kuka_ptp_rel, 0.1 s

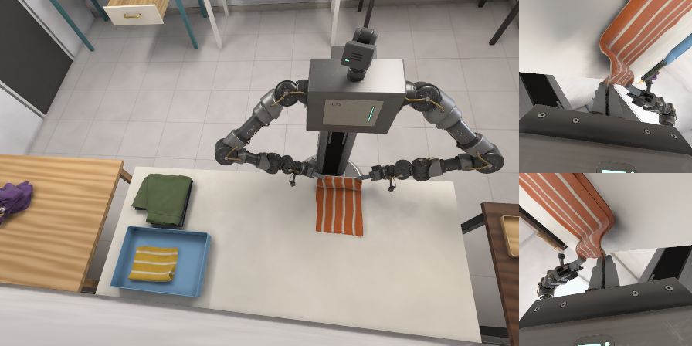R joints 51 50 -117 128 -4 -15 -27, 236 -91 862, -3 80 -60, -49 -53 -69, 3. L joints 41 55 -106 129 -9 -14 -29, 233 106 863, 1 -81 -59, 51 -51 70, 3. Torso joints 820. Base. Camera 879 -155 2270, -41 -16 -90, -13 98 -12

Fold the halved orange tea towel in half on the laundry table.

R: PTP_REL {A1 0.51, A2 0.28, A3 0.12, A4 -0.61, A5 0.43, A6 2.27, A7 3.42}
R: GRIP(0.0)
L: PTP_REL {A1 0.40, A2 0.33, A3 0.54, A4 -0.47, A5 -0.09, A6 2.06, A7 3.67}
L: GRIP(0.0)
